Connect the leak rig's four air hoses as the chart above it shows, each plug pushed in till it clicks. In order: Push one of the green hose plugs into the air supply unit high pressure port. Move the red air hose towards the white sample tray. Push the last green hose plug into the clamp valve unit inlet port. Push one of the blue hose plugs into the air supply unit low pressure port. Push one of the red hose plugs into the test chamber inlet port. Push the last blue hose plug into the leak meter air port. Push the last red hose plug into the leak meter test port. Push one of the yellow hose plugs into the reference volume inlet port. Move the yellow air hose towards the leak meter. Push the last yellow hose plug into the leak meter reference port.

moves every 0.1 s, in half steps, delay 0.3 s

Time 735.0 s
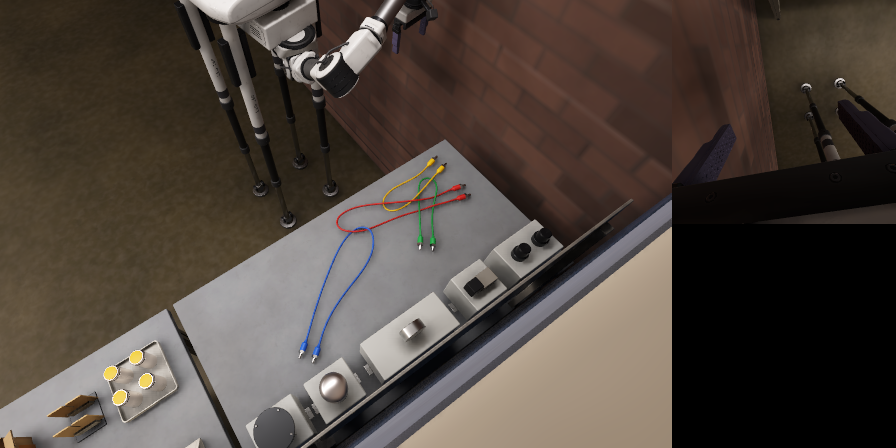C563 R546715522500600500427500432110e491686456

hold
B502498499
B508493497
B516485493
B524477489
B530470486
B536465484
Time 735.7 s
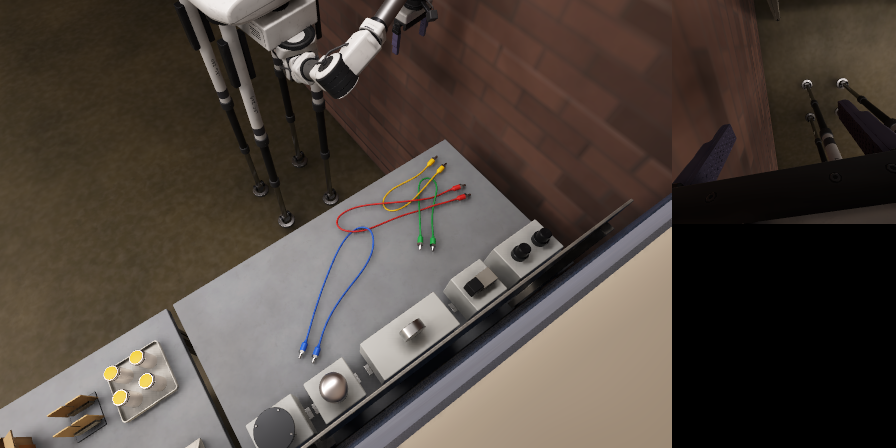C563 R545715520500600500426500432110e490686455

B540461482
B542458481
B543457480
B543458481
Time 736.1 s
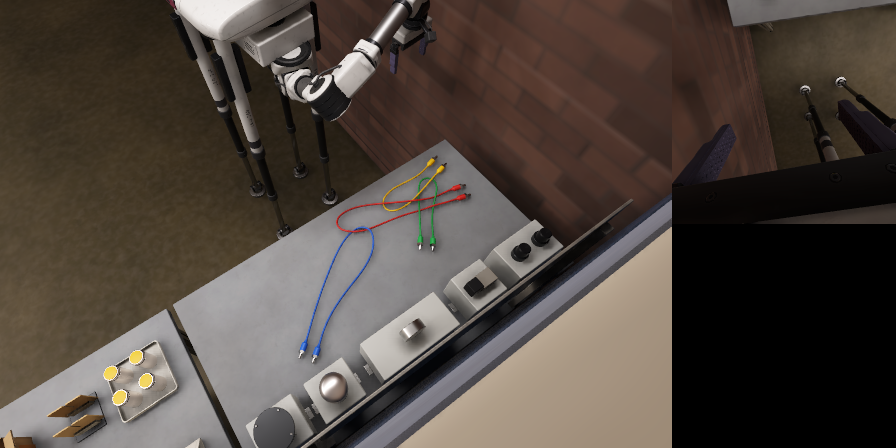C563 R542715496500600500424500436110e485686436

B541460481
B538463483
B533468485
B526475488
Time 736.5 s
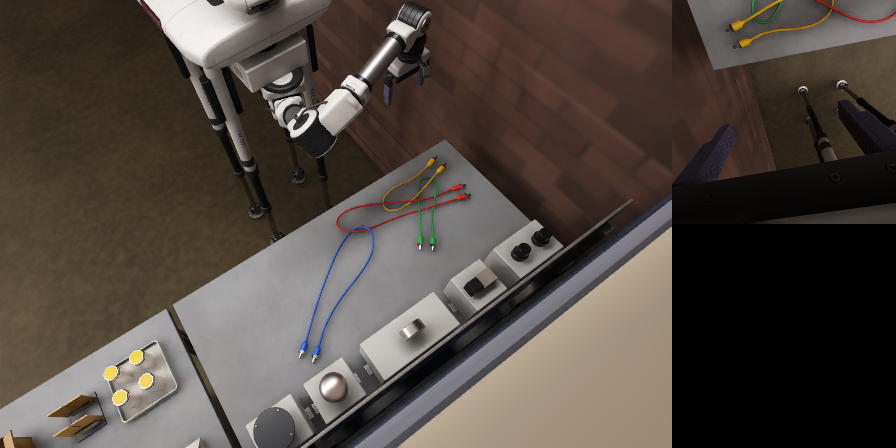C563 R536715461500600500420500440110e474686401

B519482491
B511489495
hold
hold
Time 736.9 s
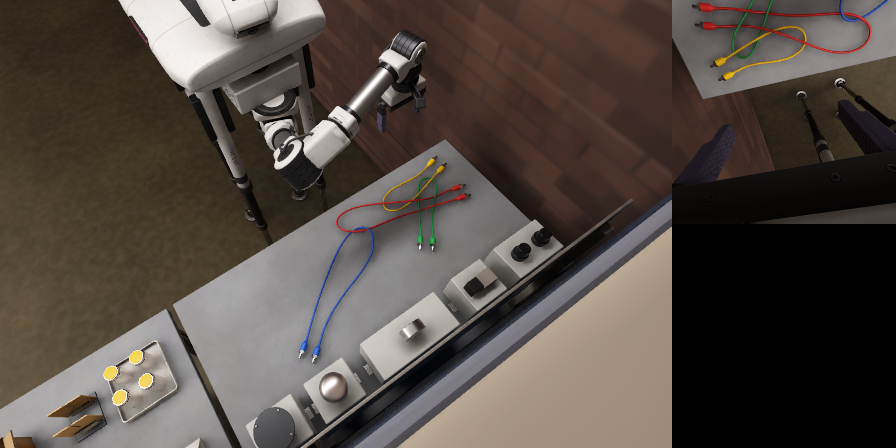C563 R531715440500600500418500443110e467686383

hold
hold
hold
hold
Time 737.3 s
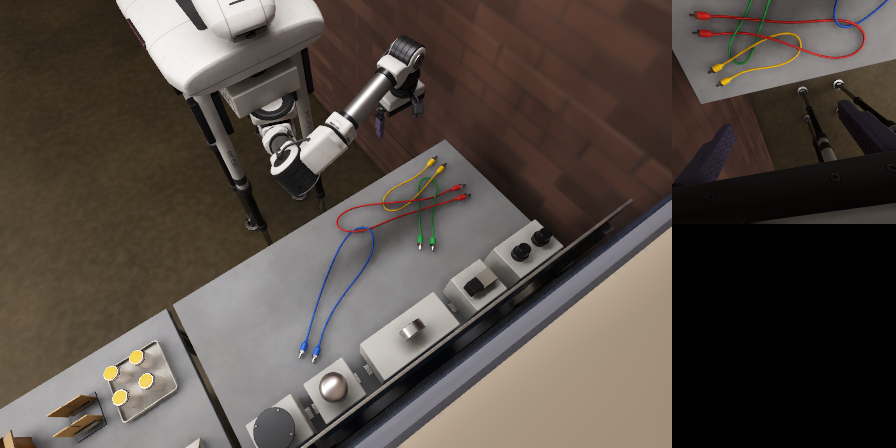C563 R531715439500600500417500444110e467686382

hold
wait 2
R500502504504504500500
R502504514509508500500
R503508523513512501500
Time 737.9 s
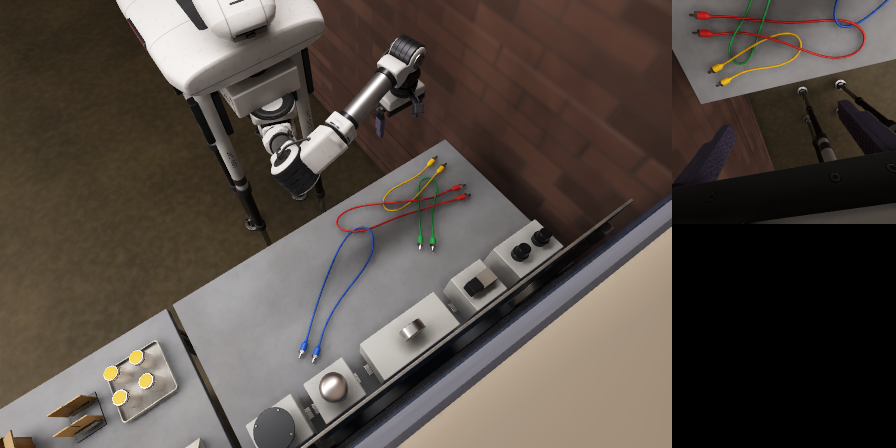C563 R531715439500600500417500444110e467686382

R504510530519516502500e499504497
R503510537524520505500e495506496
R504508544531526505500e496508494
R506506553533532509500e497512492
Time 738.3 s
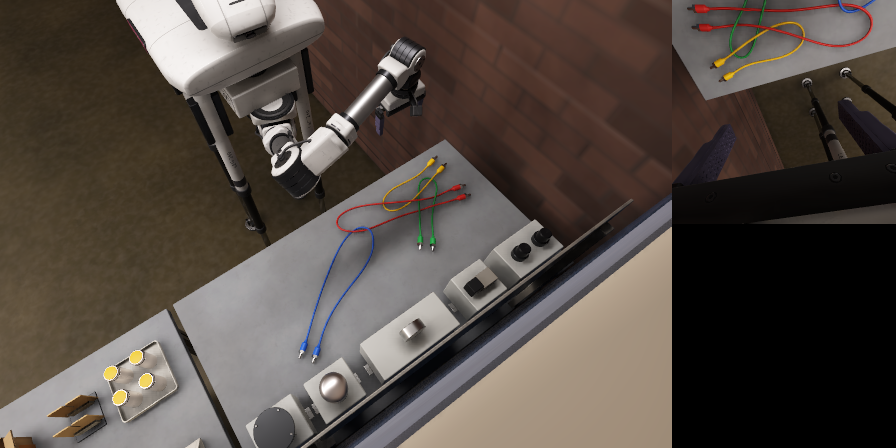C563 R531717443500600508413504451110e467687381

R507502561539538511500e497512492
R508496565543544516500e496516489
R510488569550550521500e494518489
R516478571554554527500e494518489
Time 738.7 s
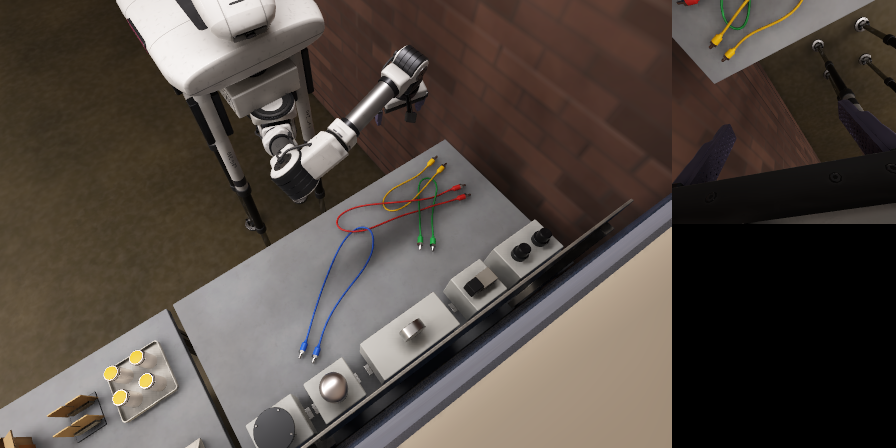C563 R532718454498595531404508472110e466689380

R521468569557558535500e494520489
R527458565561562544500e495522487
R535450558564566552500e493524486
R547440546569568560500e491526485
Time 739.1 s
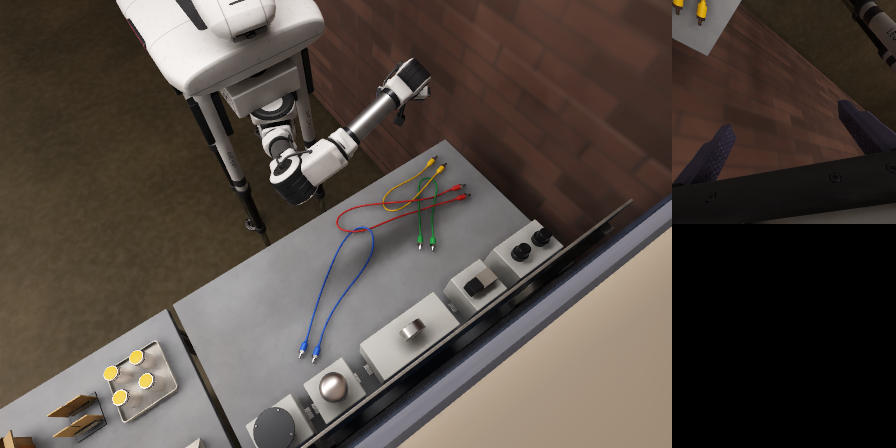C563 R535715466499581559400496505110e465691378

R558434531572568568500
R571432513577568577500
R583434492580568585500
R592442472584566591500
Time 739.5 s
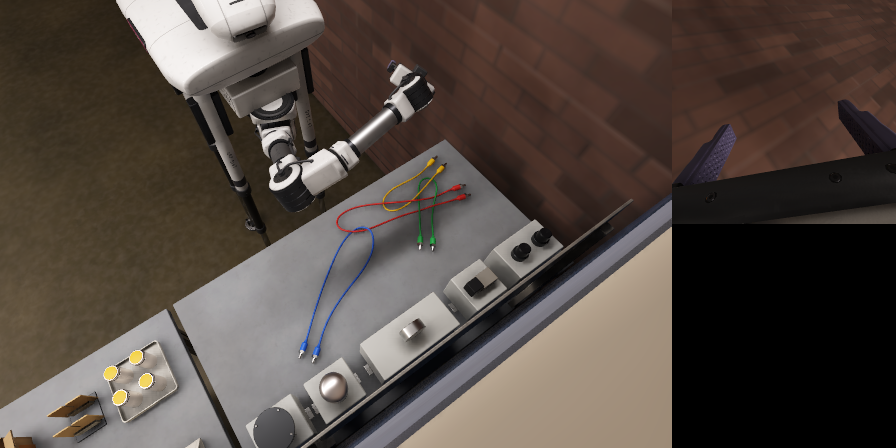C563 R544702478511543589427443537110e464697375

R601456452586564595500
R604476436592560597500e496540485
R605498420594556598500e498540486
R601524410597554600500e500542487
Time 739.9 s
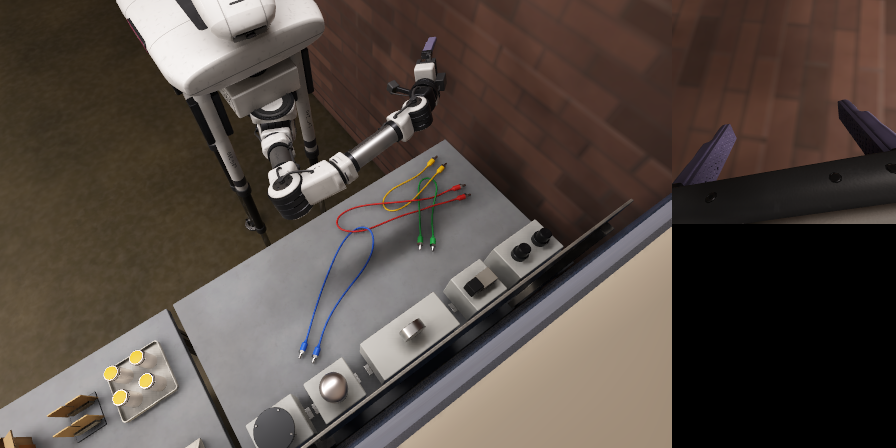C563 R562691474540506592493401509110e462701373

R595550403597552600500
R583576400601552597500
R570602396600554594500e500536491
R552624401599556592500e501530494
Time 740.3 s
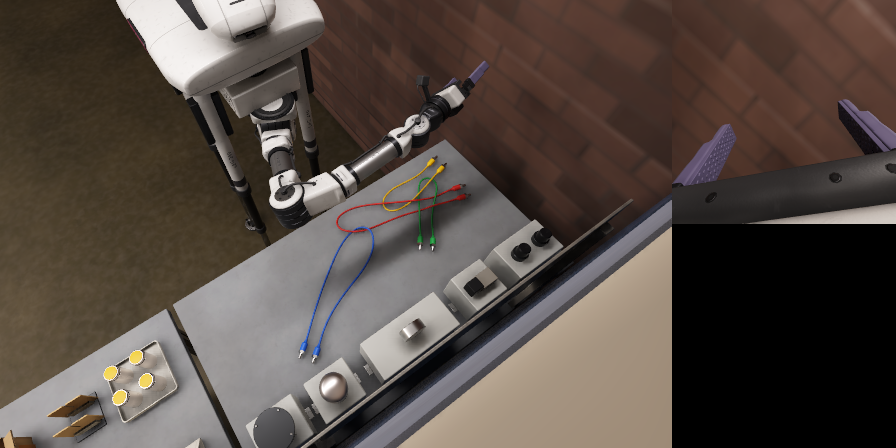C563 R583694457573492568547434441110e462709371

R533640405598558589500e501532494
R511656413594562587500e502532495
R493664420585566583500e504528495
R479658426572570577500e513512501
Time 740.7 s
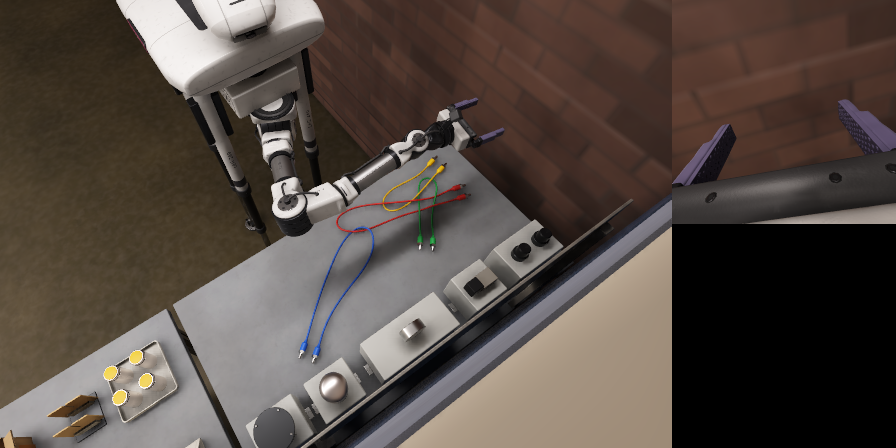C563 R594718437593512534531521407110e462716369

R470640431555570572500
R465618433538566566500
R465590438523560559500
R463566441511556553500
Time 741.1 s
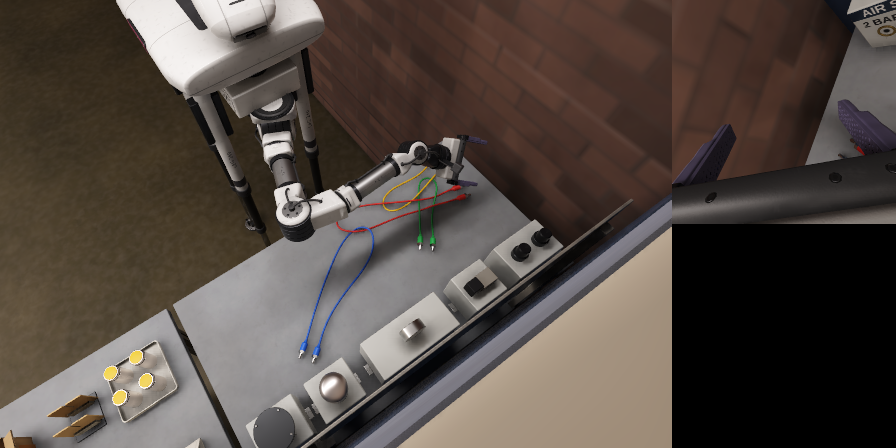C563 R592746423588547510473564428110e463720368

R460548449504550548500e541478517
R455534455502546545500e537484515
R450522464501544542500
R451512473500540539500
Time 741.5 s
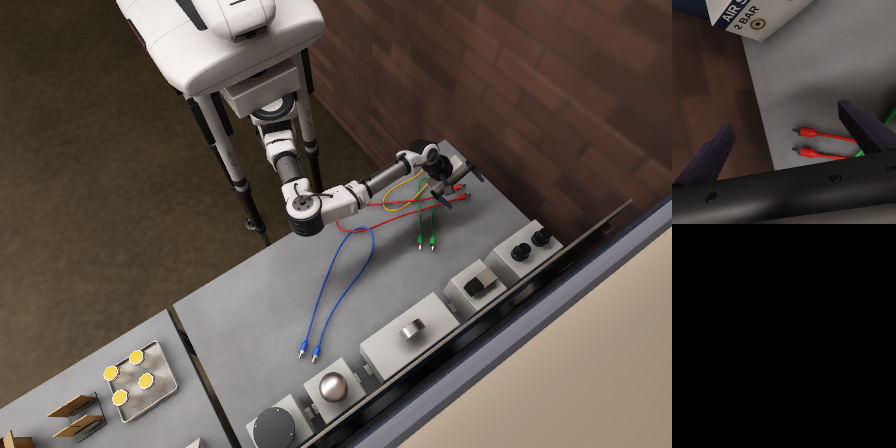C563 R583765409557580485421549463110e471716371

R452504480497534536500
R457498484497530531500
R459494488496526529500e526492514
R464490492497524525500e523494513
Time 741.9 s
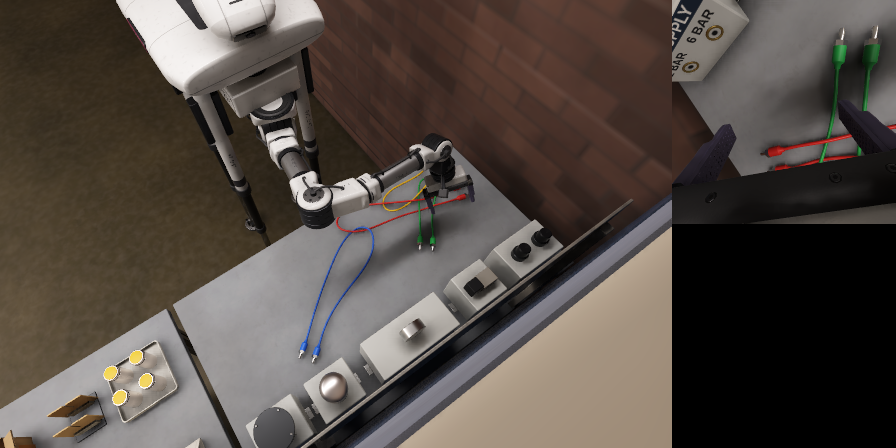C563 R573768403527592473404525489110e478712375

R469490497497520521500
R473490496497516516500
R479492497496510514500
R486494498498508510500
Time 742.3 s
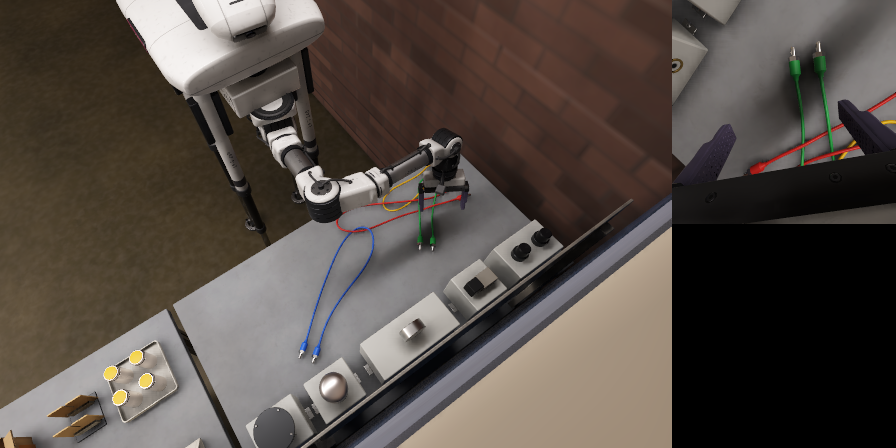C563 R565767401505595468400507506110e482710377

R493496501
R497498501499502502500
hold
hold
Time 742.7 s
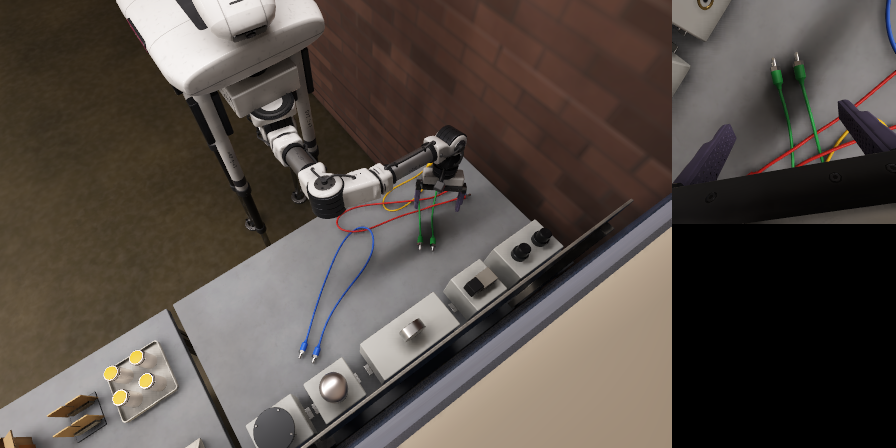C563 R562765401497594466401500512110e484709378

R501504494500500500460
R501512487500500500460
R505530476500500500460
R505548465500500500460
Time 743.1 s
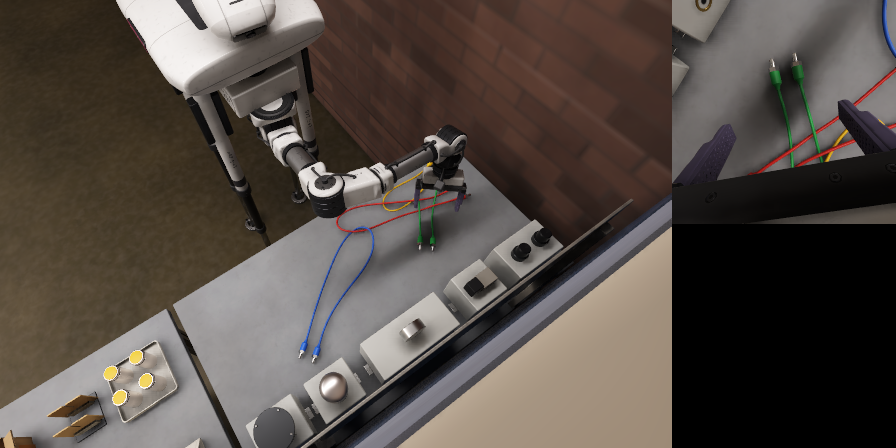C563 R562765401496594466401500512110e484709379

R507564457502500501460
R505566456500500500460
R503552469500500500465
R501534483
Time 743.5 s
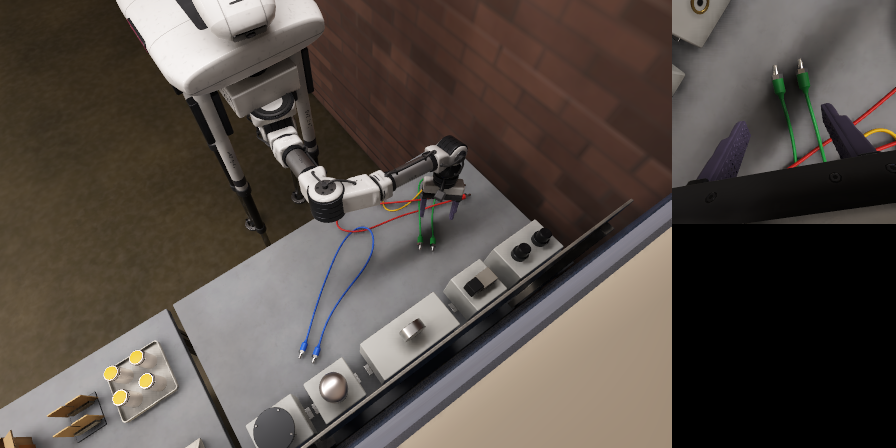C563 R563772395496594466401500512070e483712377

R501516494
Re498498499
hold
hold
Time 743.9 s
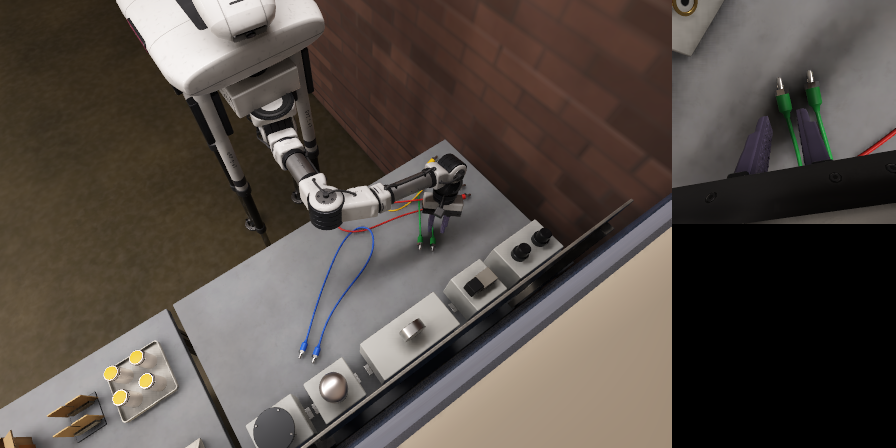C563 R563782389496594466401500512028e482719375

R498512495
R498526490
R496540485
R496546485e495520496
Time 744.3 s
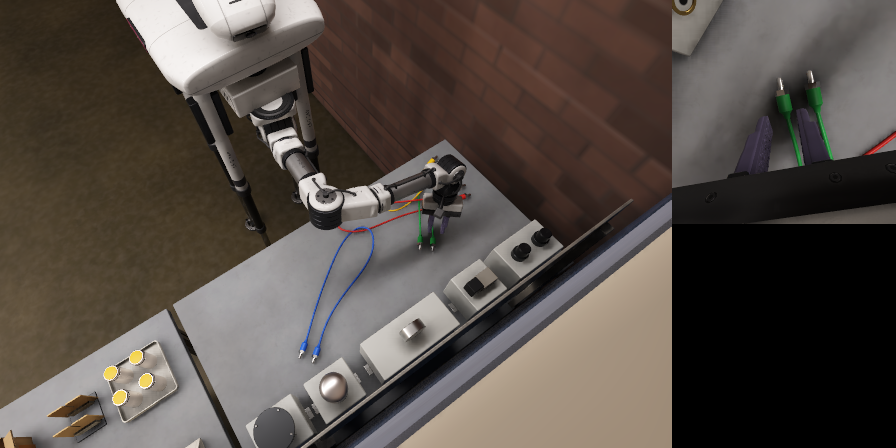C563 R563783389496594466401500512028e482719375

R498542486e497518497
R499532488e499516497
R499518493e496506498
Re498502499
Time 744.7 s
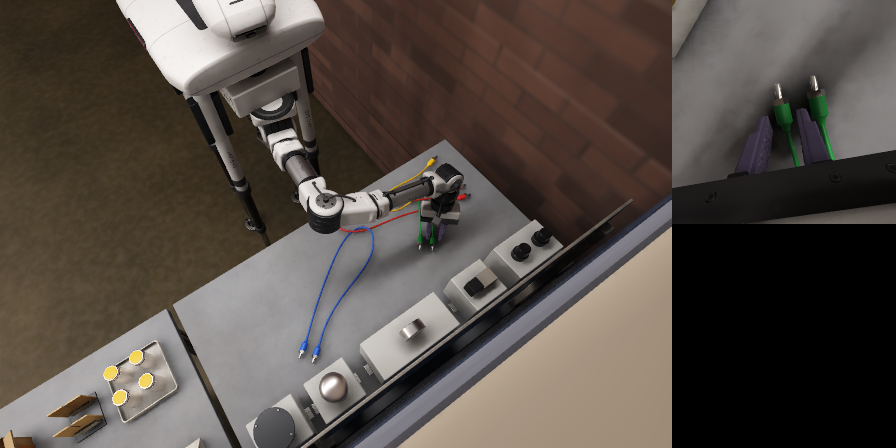C563 R563791386496594466401500512028e481723374

hold
R502498501
hold
R500500500500498500472
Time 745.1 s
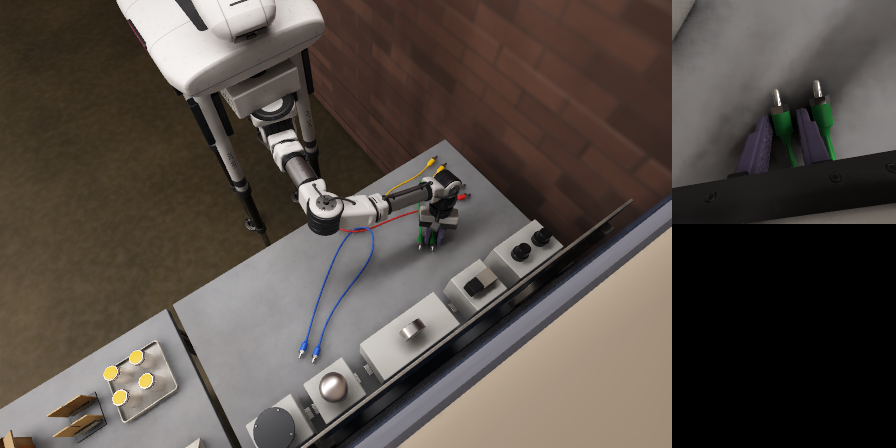C563 R563793385496594466401500512028e481724374

hold
R500498500500500500500
hold
hold
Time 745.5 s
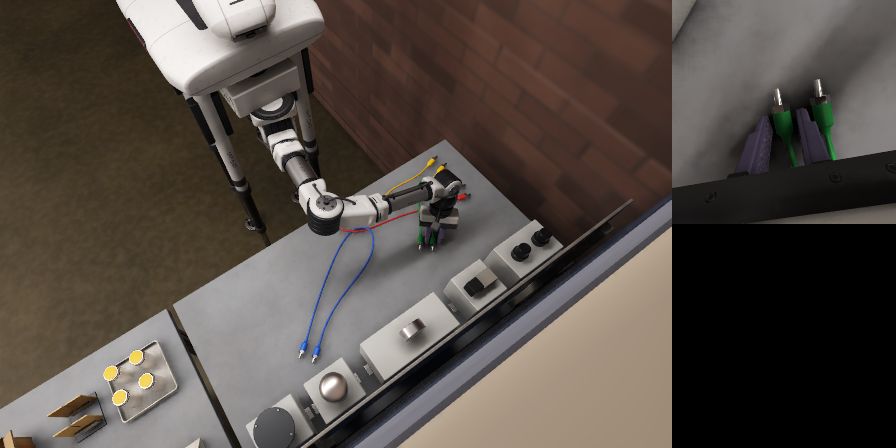C563 R563794385496594466401500511028e481724374

hold
hold
hold
hold
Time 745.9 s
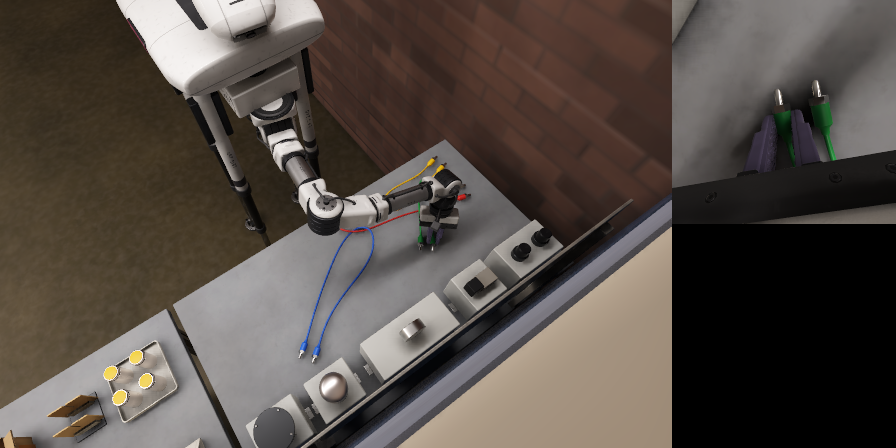C563 R563793385496594466401500511017e481724374

hold
hold
hold
hold
